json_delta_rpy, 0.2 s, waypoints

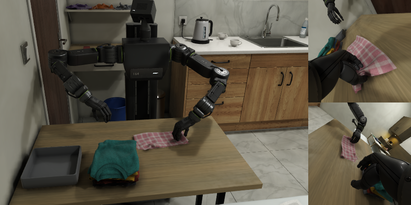R 525 -266 887, 6 13 -99, 37 92 14, 39, tips 12 14 104, 18 65 105, 3 65 105, -11 66 102, -24 68 92. L 552 103 774, 1 -7 -100, -5 100 -7, 24, tips 12 -20 105, 18 -56 106, 3 -57 105, -11 -56 102, -24 -58 92. Base. Camera 1656 -239 1489, -89 17 -42, 17 98 2

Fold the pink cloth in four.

{"right": {"position": {"x": 0.4, "y": 0.4, "z": -0.1}, "rotation": {"roll": 0.1, "pitch": 0.0, "yaw": 0.0}, "grip": 0.48, "thumb": {"thumb_x": 0.2, "thumb_y": 0.6, "thumb_z": 0.0}, "index": {"index_x": 0.0, "index_y": -0.1, "index_z": 0.0}, "middle": {"middle_x": 0.0, "middle_y": -0.3, "middle_z": -0.1}, "ring": {"ring_x": 0.0, "ring_y": -0.5, "ring_z": 0.0}, "little": {"little_x": 0.1, "little_y": -0.4, "little_z": 0.0}}, "left": {"position": {"x": 0.6, "y": -1.6, "z": -3.7}, "rotation": {"roll": -1.8, "pitch": -0.1, "yaw": 0.0}, "grip": 0.00, "thumb": {"thumb_x": 2.0, "thumb_y": -20.0, "thumb_z": -6.0}, "index": {"index_x": -1.0, "index_y": 11.0, "index_z": -4.0}, "middle": {"middle_x": 0.0, "middle_y": 5.0, "middle_z": -2.0}, "ring": {"ring_x": 0.0, "ring_y": 4.0, "ring_z": 0.0}, "little": {"little_x": 0.0, "little_y": 4.0, "little_z": 0.0}}}
